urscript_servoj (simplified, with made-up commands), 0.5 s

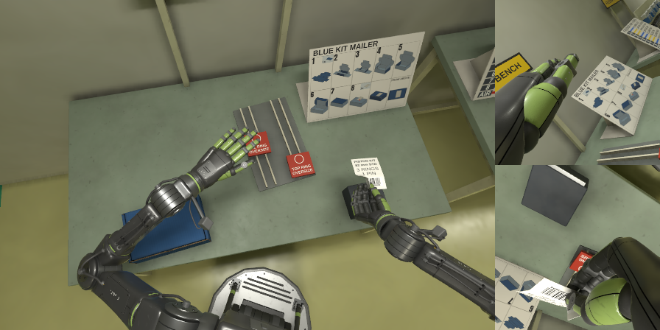R joints 106 52 -105 125 63 -58 -115, 515 -141 1100, 91 33 -23, -24 -2 -97, 0, tips 15 44 123, 20 53 125, 4 50 125, -13 47 122, -27 49 109. L joints 7 59 6 133 62 -46 10, 461 232 1131, 54 -31 -78, -68 40 -62, 30, tips 56 -104 74, 27 -143 97, 5 -154 101, -17 -145 97, -40 -123 85. Torso joints 476. Base. Camera 190 114 1945, 32 10 -94, 30 -95 0
right: servoj([1.8480, 0.9107, -1.8398, 2.1829, 1.0924, -1.0132, -2.0048])
right: rq_move(255)
right: set_thumb([0.015, 0.044, 0.123])
right: set_index([0.020, 0.053, 0.125])
right: set_middle([0.004, 0.050, 0.125])
right: set_ring([-0.013, 0.047, 0.122])
right: set_little([-0.027, 0.049, 0.109])
left: servoj([0.1301, 1.0271, 0.1033, 2.3174, 1.0891, -0.7998, 0.1798])
left: rq_move(175)
left: set_thumb([0.056, -0.104, 0.074])
left: set_index([0.027, -0.143, 0.097])
left: set_middle([0.005, -0.154, 0.101])
left: set_ring([-0.017, -0.145, 0.097])
left: set_little([-0.040, -0.123, 0.085])
set_torso([0.476])
set_base([0.000, 0.000, 0.0000])

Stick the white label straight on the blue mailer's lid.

right: servoj([1.8388, 0.8144, -1.8122, 2.1225, 1.0845, -1.0331, -1.9373])
right: set_thumb([0.016, 0.060, 0.116])
right: set_index([0.020, 0.040, 0.119])
right: set_middle([0.005, 0.044, 0.122])
left: servoj([0.1265, 1.0277, 0.1068, 2.3179, 1.0914, -0.7982, 0.1786])
left: set_index([0.026, -0.143, 0.097])
left: set_middle([0.005, -0.155, 0.101])
left: set_ring([-0.017, -0.145, 0.096])
left: set_little([-0.041, -0.124, 0.084])
